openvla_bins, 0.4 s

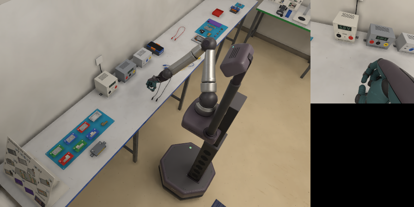R -43 -104 1902, -25 83 51, -62 -54 57, 0, tips 18 36 103, 20 55 104, 6 43 72, -10 41 64, -21 39 58. Base. Camera 1612, 8 -61 -79

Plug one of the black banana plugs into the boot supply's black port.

162 128 184 135 78 99 22 128 123 131 127 133 131 128 128 130 128 128 129 128 128 129 128 128 128
